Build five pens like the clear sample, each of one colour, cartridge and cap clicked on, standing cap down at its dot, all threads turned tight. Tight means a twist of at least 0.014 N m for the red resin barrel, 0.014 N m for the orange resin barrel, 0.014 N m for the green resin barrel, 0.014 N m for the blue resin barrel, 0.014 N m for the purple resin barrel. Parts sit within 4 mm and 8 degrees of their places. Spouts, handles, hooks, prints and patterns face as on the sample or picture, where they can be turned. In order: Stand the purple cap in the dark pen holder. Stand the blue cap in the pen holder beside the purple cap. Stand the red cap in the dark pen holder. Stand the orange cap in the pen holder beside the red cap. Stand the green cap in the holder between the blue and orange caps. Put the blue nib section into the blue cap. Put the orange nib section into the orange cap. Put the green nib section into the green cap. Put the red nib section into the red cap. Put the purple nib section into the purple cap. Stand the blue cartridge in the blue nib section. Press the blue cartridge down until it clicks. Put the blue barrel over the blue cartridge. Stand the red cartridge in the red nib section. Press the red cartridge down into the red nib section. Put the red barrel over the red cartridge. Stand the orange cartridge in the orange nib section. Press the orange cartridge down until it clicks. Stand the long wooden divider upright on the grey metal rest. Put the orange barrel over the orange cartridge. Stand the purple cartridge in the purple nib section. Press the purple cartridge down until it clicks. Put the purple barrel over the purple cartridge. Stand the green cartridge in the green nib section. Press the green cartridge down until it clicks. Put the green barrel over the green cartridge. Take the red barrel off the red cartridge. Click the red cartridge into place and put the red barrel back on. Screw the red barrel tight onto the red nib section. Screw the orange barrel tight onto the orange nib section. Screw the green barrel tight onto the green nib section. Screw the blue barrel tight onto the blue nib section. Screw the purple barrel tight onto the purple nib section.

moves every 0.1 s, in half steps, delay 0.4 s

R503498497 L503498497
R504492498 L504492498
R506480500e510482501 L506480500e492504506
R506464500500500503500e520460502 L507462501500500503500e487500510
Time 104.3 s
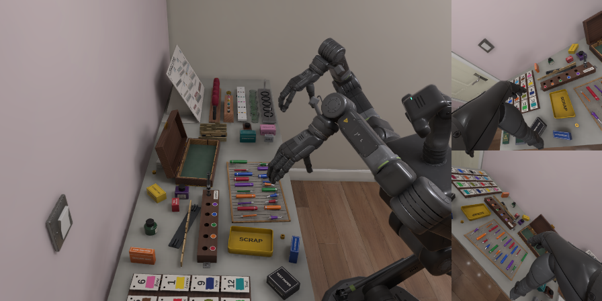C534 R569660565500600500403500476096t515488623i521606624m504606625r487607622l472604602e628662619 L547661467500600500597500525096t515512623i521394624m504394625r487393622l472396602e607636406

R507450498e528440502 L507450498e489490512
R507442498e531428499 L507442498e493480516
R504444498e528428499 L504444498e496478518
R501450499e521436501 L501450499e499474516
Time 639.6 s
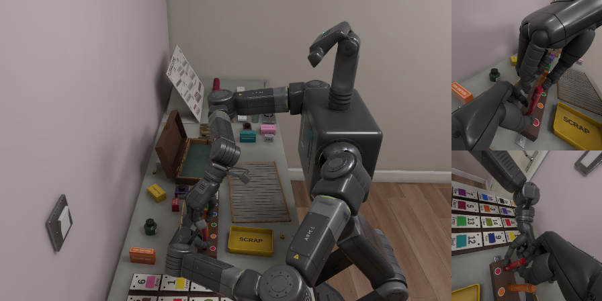C534 R486706463500600499429500430011t515529624i516565626m507543574r490540566l479539560e499657561 L486725462557567547563500423010t515470625i516436625m507455563r490458557l478459551e534673378

R503474503 L500496503r500500502l500500502
R504456501 L497494500r500500502
R503452500 L494488497t500499500m500500501r500501501l500500501
R501470501 L491482492
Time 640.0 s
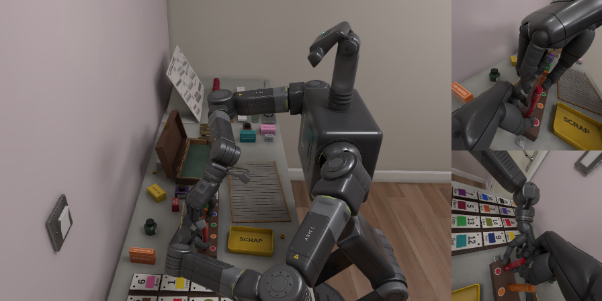C534 R486705463500600499429500430011t515529624i516565626m507543574r490540566l479539560e499657561 L486725462557567547563500423012t515472624i516434625m507456572r490459563l479461558e534674378

R501488501 L487474488
L480466483
L478466485
L489480492
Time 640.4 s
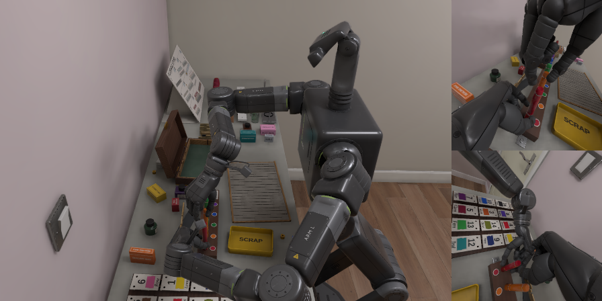C534 R486698463500600499429500430011t515529624i516565626m507543574r490540566l479539560e498653560 L485724461557567547563500423011t515472624i516434625m507456573r490460566l479461559e534673378

hold
R503498503
hold
L501496501
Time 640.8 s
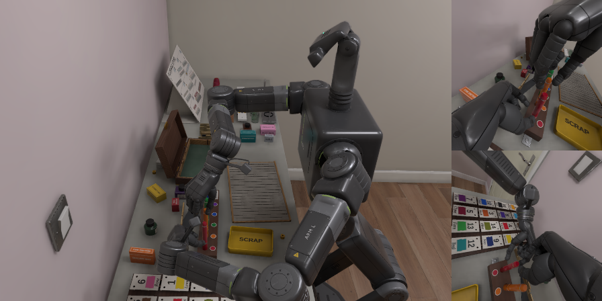C534 R486698463500600499429500430011t515529624i516565626m507543574r490540566l479539560e498653560 L481718458557567547563500423011t515471624i516434625m507456574r490460566l479461560e533671378

R503486506500504500500 L501482501
R502474510500512500500 L500462503500502500500
R503464520500528500500e497474497 L497432511500508500500
R505468530500542500500e497472494 L495408520500516500500
R506476537500554500500 L488398536500532500500
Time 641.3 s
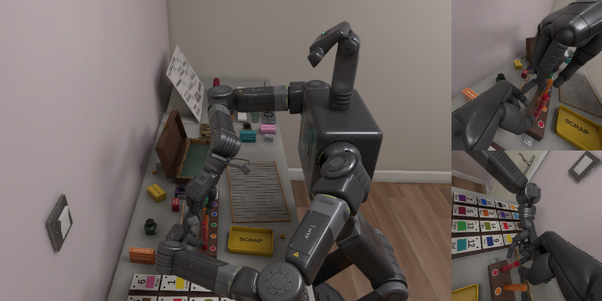C534 R486697463500600499428500430011t515529624i516565626m507543574r490540566l479539560e498653560 L481717458557567547563500423011t515471624i516434625m507456574r490460566l479461560e533671378

R505486541500560500500 L481408548500548500500e412474568
R505500541503560500500 L480442564501562499500
R504514540503556500500 L484484568500564500500
R505530530501542499500 L497538564500560500500
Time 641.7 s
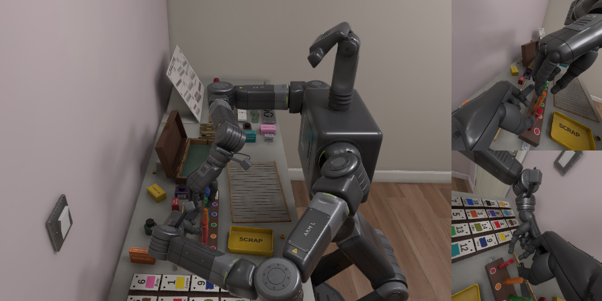C534 R486691468500600499413500451011t515529624i516565626m507543574r490540566l479539560e498648560 L480702461562567540555500416011t515471624i516434625m507456574r490460566l479461560e527666380

R505536518500528500500 L508574552500550500500
R506528508 L518596534500534500500
L520596519500520500500e491536550
L519576507500508500500
